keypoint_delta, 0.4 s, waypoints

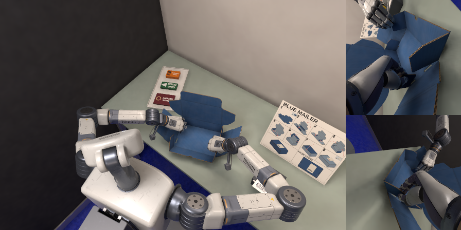R 71 1268 660, 11 95 29, -94 0 35, 3, tips 15 36 124, 21 53 125, 4 54 125, -12 51 122, -28 54 109. L -120 1300 830, 16 89 44, -94 0 34, 0, tips 15 -42 123, 20 -54 126, 5 -53 125, -12 -51 121, -27 -50 109. Base. Camera 1352, -10 81 58, 99 12 0

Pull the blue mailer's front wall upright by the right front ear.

R520505566470511434479511431t504538481i498481491m501491495r500497500l501497500 L500505503498501497498501497t504465480i499525486m500507496r501505498l500499500 B500500500
